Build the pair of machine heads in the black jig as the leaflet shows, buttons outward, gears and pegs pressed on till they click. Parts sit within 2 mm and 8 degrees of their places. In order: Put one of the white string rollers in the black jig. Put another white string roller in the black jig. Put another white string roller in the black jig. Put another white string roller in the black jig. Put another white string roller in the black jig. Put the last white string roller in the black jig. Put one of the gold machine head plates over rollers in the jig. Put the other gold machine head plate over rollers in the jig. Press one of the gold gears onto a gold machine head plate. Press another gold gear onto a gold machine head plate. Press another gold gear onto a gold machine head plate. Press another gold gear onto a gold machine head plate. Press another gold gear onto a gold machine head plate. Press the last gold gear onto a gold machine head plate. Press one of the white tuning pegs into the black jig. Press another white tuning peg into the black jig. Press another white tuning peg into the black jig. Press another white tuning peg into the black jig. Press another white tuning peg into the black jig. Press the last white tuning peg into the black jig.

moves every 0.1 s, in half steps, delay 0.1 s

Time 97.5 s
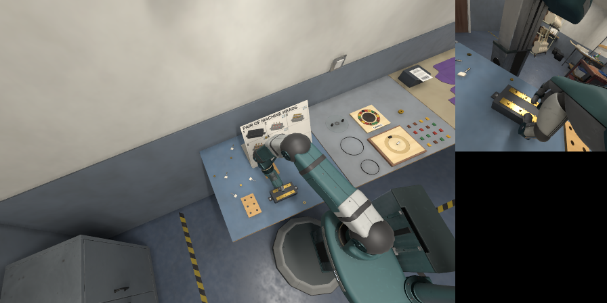C560 R530783349527595514526507404014t517527606i517567608m506544574e533657331

R424502539551554495500
R424502539549556499500
R422502535544558503500
R420502534542560506500
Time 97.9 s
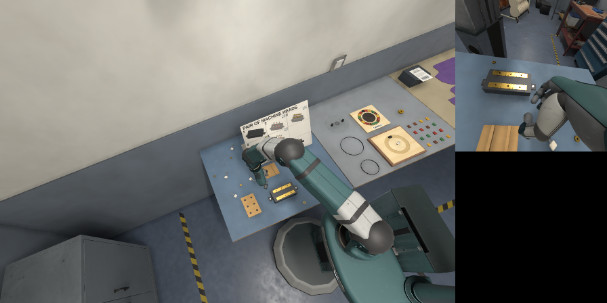C560 R513783357542584534487542410014t517527606i517567608m506544574e528658327

R419502535540564512500
R419502533535564516500
R420502531531564518500
R419500528528566523500
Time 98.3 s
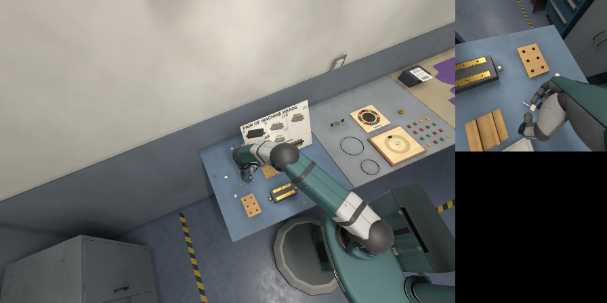C560 R498783363551579535450560437014t517527606i517567608m506544574e526659325

R416498526526566527500
R415500523520566528500
R416500519517566533500
R414500515513566535500
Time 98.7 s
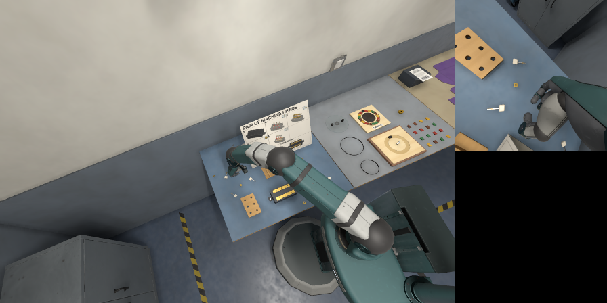C560 R477783369550584520416553488014t517527606i517567608m506544574e522663323

R415498513509564537500
R414498510506562542500
R413498508502560544500
R416500504499558545500
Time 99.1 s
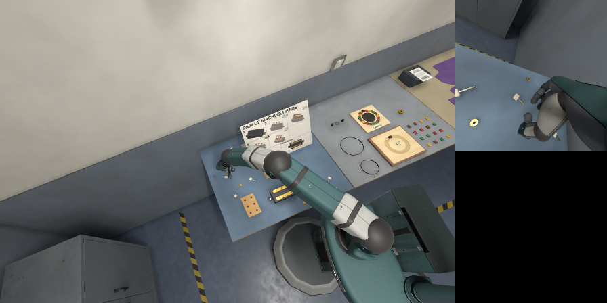C560 R460783371534594506409530529014t517527606i517567608m506544574e520665321

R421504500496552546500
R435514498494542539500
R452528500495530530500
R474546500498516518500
